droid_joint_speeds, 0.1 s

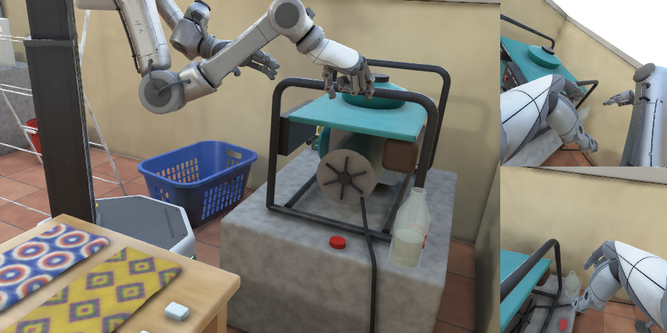R joints 7 14 27 117 11 -81 40, 550 -527 437, 41 25 -88, 63 -77 7, 44, tips 12 9 134, 17 92 136, 7 47 80, -11 44 72. L joints 40 -3 -75 107 156 72 -42, 385 -337 465, 20 -91 -36, -98 -21 0, 93, tips 10 3 134, 25 -106 136, 6 -106 135, -11 -106 131. Torso joints 687. Camera 34 -1352 631, 30 88 -38, 95 -31 4

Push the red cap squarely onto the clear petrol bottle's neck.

[0.12, -0.11, 0.10, 0.01, 0.01, -0.07, 0.26, 0.58, 0.000, 0.000, 0.000, 0.000, 0.000, 0.000, 0.000, 0.000, 0.000, 0.000, 0.000, 0.000, 0.16, -0.07, -0.04, -0.11, 0.08, 0.06, 0.10, 0.10, 0.000, 0.000, 0.000, 0.000, 0.000, 0.000, 0.000, 0.000, 0.000, 0.000, 0.000, 0.000, 0.001]
